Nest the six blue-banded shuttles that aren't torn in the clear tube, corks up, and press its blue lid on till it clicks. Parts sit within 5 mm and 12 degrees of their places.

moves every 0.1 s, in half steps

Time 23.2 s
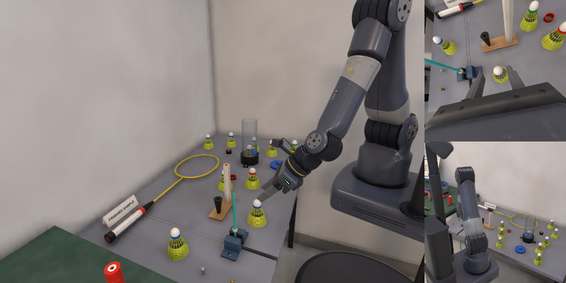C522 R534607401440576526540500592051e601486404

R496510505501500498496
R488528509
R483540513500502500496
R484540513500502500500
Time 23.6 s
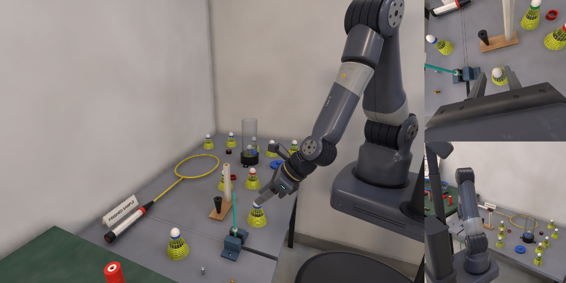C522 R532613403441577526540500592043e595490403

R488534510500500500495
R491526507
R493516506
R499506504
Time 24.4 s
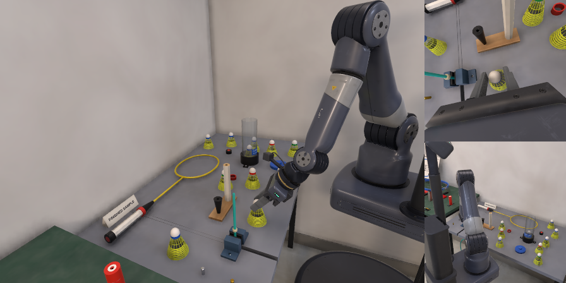C522 R530619404441577526540499591032e589494401

hold
hold
hold
hold
R502498501500500500494
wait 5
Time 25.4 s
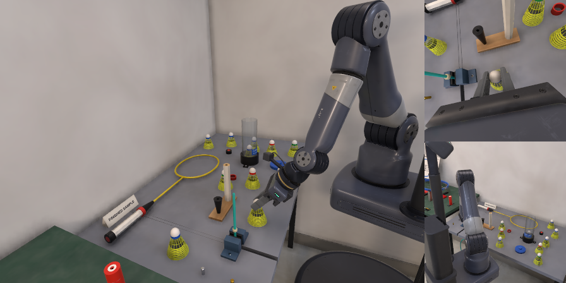C522 R530619404441577526540499591026e589494401

R500466511500508500500
R501434522500516500500
R505418538500520500500
R507414556500522500500
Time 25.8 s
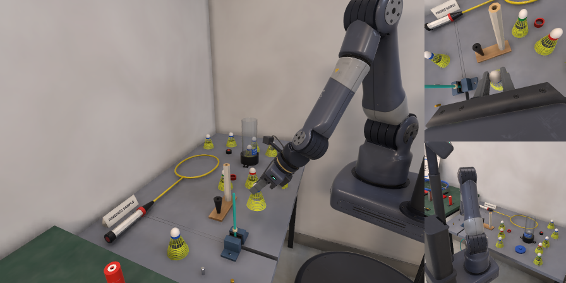C522 R530605410445577533551500586026e598488407

R509418569500520500500
R508422577502518501500
R508426584502516501500
R508432584502514501500
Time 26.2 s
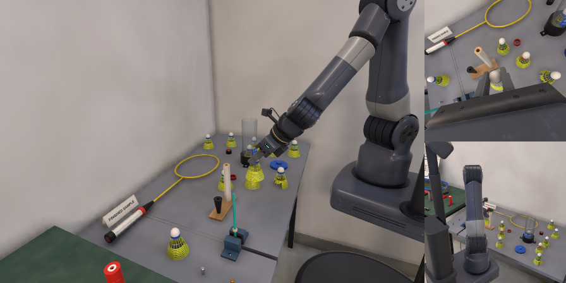C522 R531589427450577540562500579026e613480417

R509434591502514501500
R509438591503514499500
R509440591500514500500
R510444593500514500500
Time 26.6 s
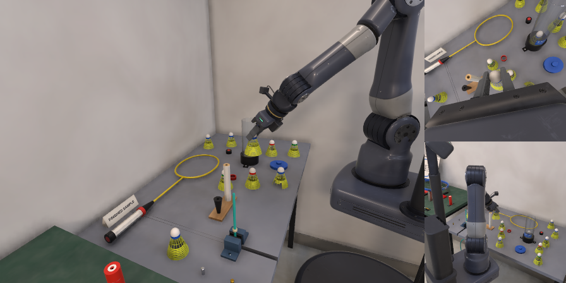C522 R533576447454577545569500572026e625477423

R512446596502516501500
R511448598502516501500
R509450597502516501500
R510454600502516501500
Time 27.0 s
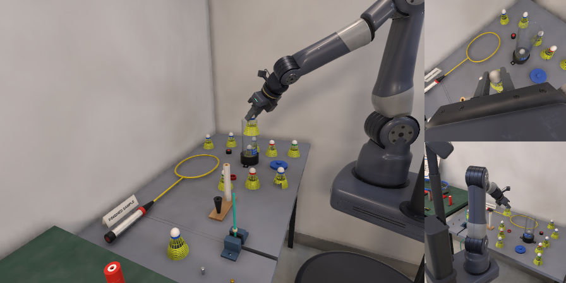C522 R535565468460577550577499563026e630477426

R511458602503518499500
R513462605503518499500
R511468602502518501500
R512472607502518501500
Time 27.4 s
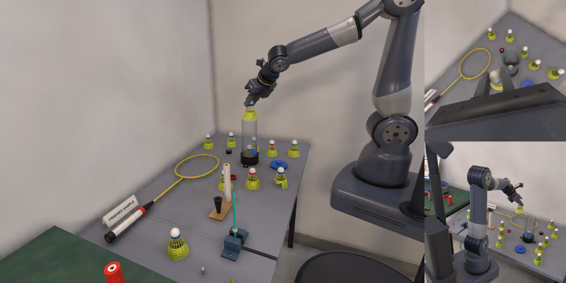C522 R537557490467576555585499552026e629477428

R513478605502518501500
R512486600500520500500
R510504576500516500500
R507522550502508501500
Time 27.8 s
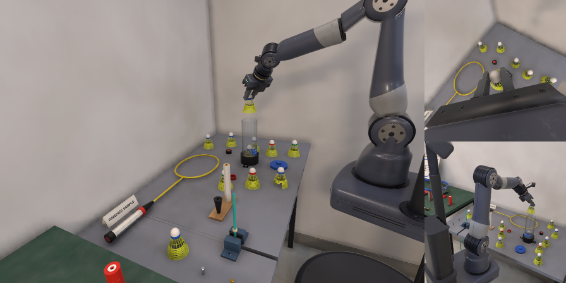C522 R539556509474577559591499542026e622478434

R504526525502504501500
R500522504
R503512499
hold
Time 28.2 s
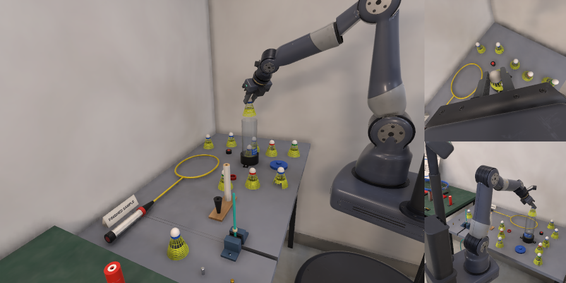C522 R540560511474576559591499541026e620479436

hold
hold
R500508496
R500520494
R501532496
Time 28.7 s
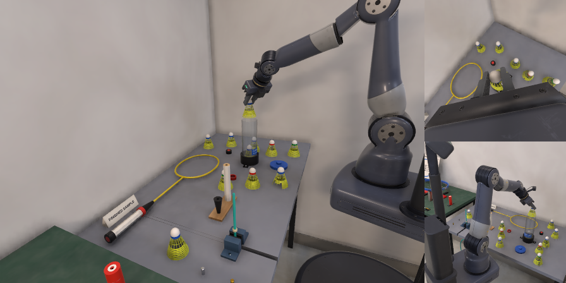C522 R539562511474576559591499541026e619479436

R501542496
R501556498
R503566499
R502558501
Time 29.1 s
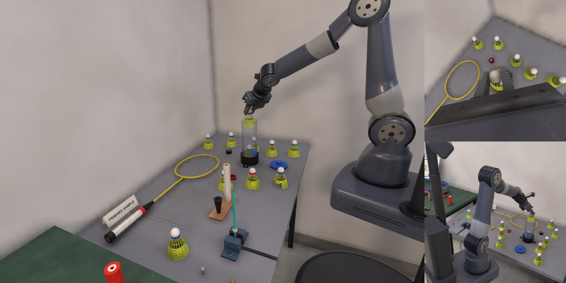C522 R540574510474576559591499541026e614481439

R502542501500500500510
R503522499500500500509
R503508499
hold
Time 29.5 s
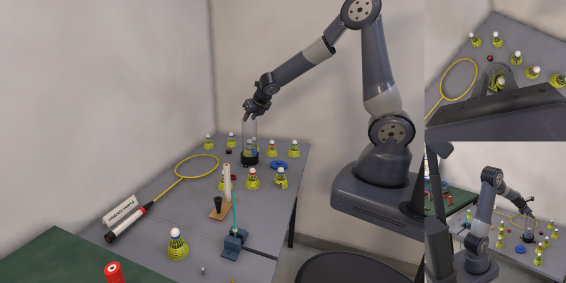C522 R540580510474576559591499541035e611482441

hold
hold
hold
R495474483502496501500
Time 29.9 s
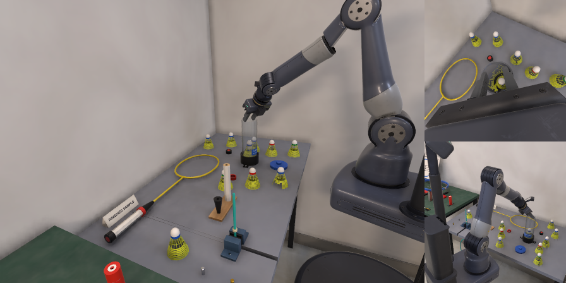C522 R540580510474576559591499541035e611482441

R488452464502490501516
R475458435501488503500
R460478413501490503500
R453488402500492500500
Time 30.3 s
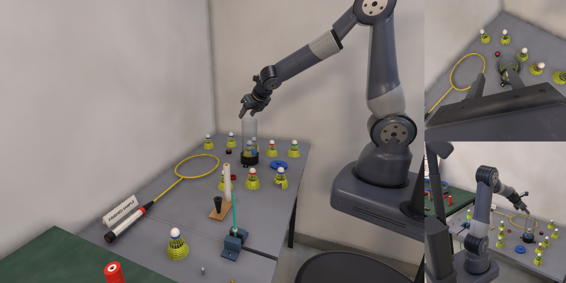C522 R534573497469575558588499548051e615480435

R452494399500492500500
R451498401499492502500
R452500399499494502500
R453500402500494500500
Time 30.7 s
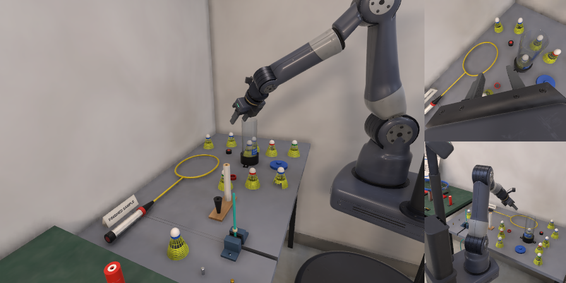C522 R523572475466574557585499552051e612480429

R452502399500494500500
R453504402499494502500
R453504402499492502500
R455506402501492503500
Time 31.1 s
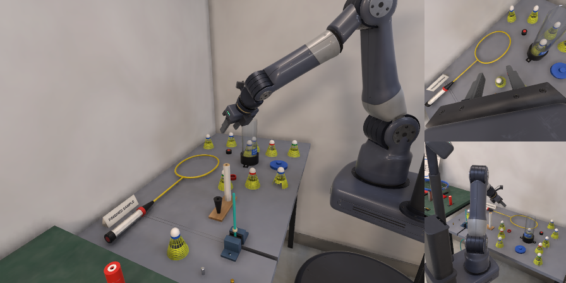C522 R512572453462574556583499556051e605483423

R454508400501492503500
R456510401500492500500
R456512401500490500500
R456514401499490502500
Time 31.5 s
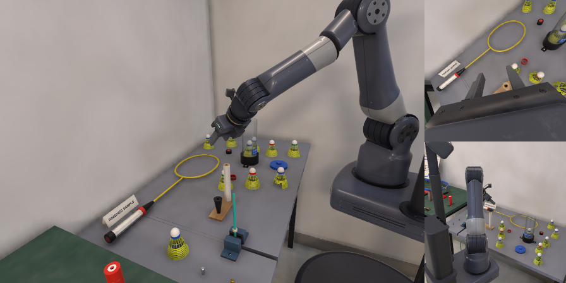C522 R502575430458573554579499561051e596487415

R457516403499492502500
R459518404501490503500
R459522402501490503500
R460526400501490503500
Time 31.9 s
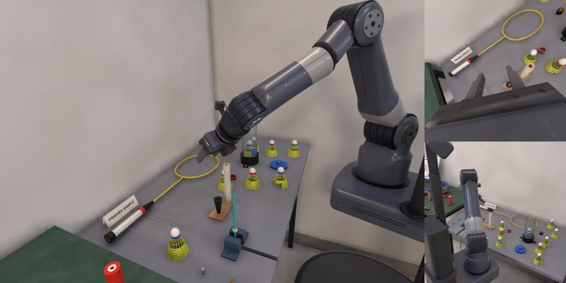C522 R492579408454572552575500567051e587495405

R461528403499490502500
R462532405499492502500
R462540407501492503500
R462550413502490501500
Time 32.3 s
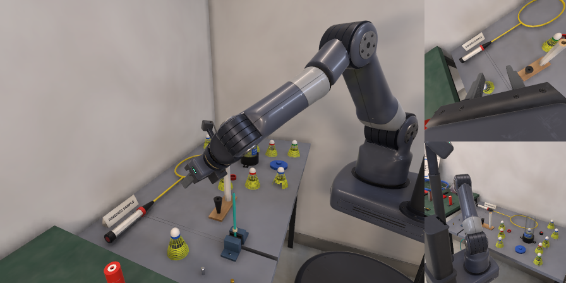C522 R483587387450571550570500571051e579506393

R461560422500490500500
R464568440499490502500
R468574459501490503500
R480562480501490503500
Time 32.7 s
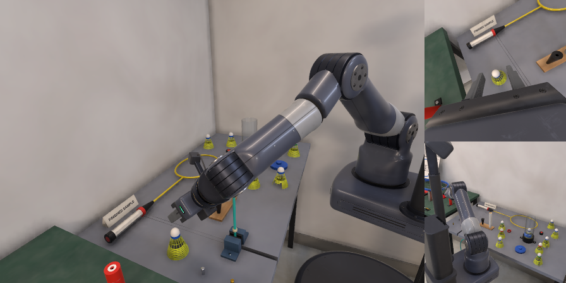C522 R475602373447570547565499576051e571521384

R487546495
R495524502499496502500
hold
hold
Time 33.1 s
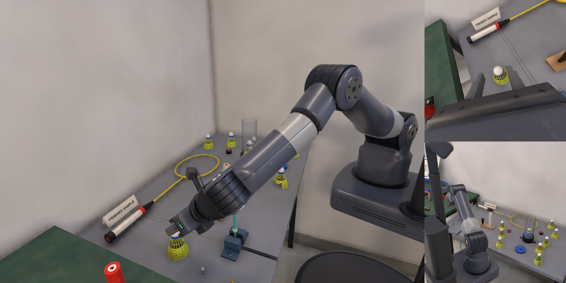C522 R473608372444570545562500578051e569525384

hold
R494516511500500500496
R487534519500500500492
R484538520
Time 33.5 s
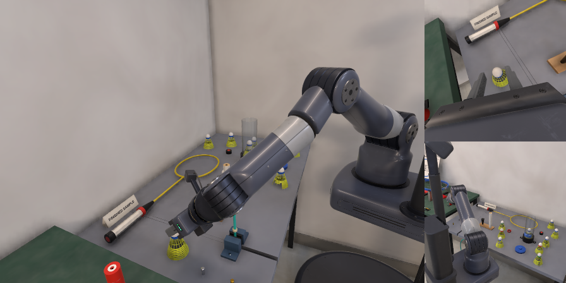C522 R471612374444570545562500578043e567527384

R487532517502500501496
R491528514
R493520508
R496510505
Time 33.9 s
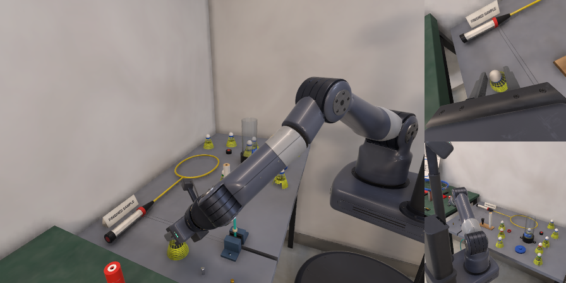C522 R469619376444569546562499578039e564532385

hold
hold
R502498501500500500482
hold
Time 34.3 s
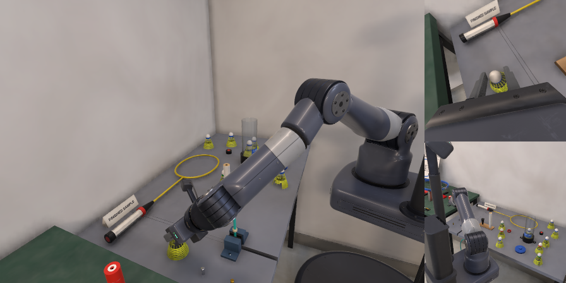C522 R468619377444569546562499578036e564533385

hold
hold
hold
hold
R505466508500504500494
